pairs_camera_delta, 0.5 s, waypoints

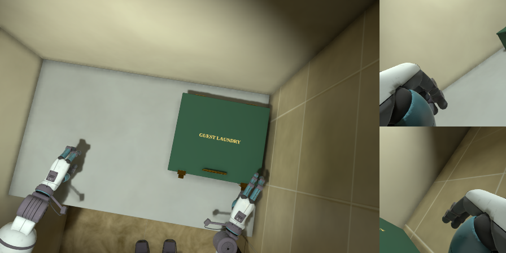R 249 246 1120, 43 -59 68, 31 -61 -73, 119, tips 19 -15 151, 30 124 155, 6 124 155. L -501 146 1179, 13 -26 96, -27 92 29, 46, tips 21 -25 153, 30 -90 154, 6 -91 155. Base. Camera 1330, 0 -15 -99

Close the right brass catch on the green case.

R: position x=+1 y=-3 z=+1 rotation rx=+0.6 ry=+0.1 rz=+0.1 grip=-17 thumb thumb_x=+6 thumb_y=+18 thumb_z=+5 index index_x=+0 index_y=+0 index_z=+0 middle middle_x=+0 middle_y=+0 middle_z=+0 | L: position x=+0 y=+0 z=+1 rotation rx=-0.1 ry=+0.0 rz=+0.0 grip=-1 thumb thumb_x=+1 thumb_y=+1 thumb_z=-1 index index_x=-1 index_y=+0 index_z=+0 middle middle_x=+0 middle_y=+1 middle_z=+0 | base forward=+0 left=+0 turn_left=+0.0
